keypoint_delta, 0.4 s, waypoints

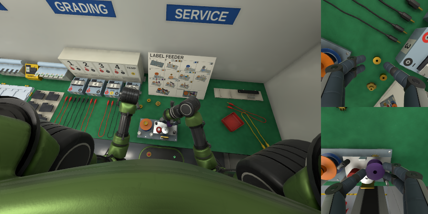R 56 685 217, 0 100 0, 100 0 0, 33, tips 0 -25 145, 12 25 147, -12 24 147. L -161 700 348, 0 100 0, -28 0 96, 38, tips 0 28 145, 12 -27 147, -12 -27 147. Base. Camera 785, 0 91 42, 100 0 0

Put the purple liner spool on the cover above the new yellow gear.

R501507501515500497486500498t500513496i500489497m500489497 L500500500499500504501500496t500500500i500500500m500500500 B500500500
